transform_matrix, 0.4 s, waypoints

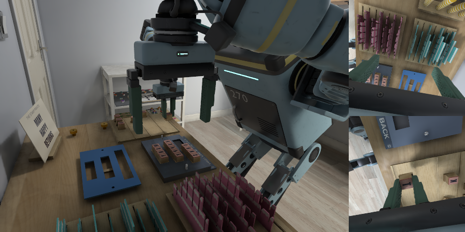R 390 -140 73, -1 -1 -100, 100 -3 -1, 23. L 596 293 255, 0 1 -100, 100 -5 0, 110. Base. Camera 752 587 398, -44 -82 -38, -89 46 3
right matrix: 0.033 0.999 -0.014 0.390 0.999 -0.033 -0.007 -0.140 -0.007 -0.014 -1.000 0.073; gripper: 0.023
left matrix: 0.051 0.999 0.000 0.596 0.999 -0.051 0.010 0.293 0.010 0.000 -1.000 0.255; gripper: 0.110
base: 0.000 0.000 0.000

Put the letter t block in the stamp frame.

right matrix: 0.053 0.997 -0.055 0.407 0.999 -0.053 -0.003 -0.022 -0.006 -0.055 -0.998 0.068; gripper: 0.012
left matrix: 0.051 0.999 0.000 0.596 0.999 -0.051 0.009 0.294 0.009 -0.001 -1.000 0.255
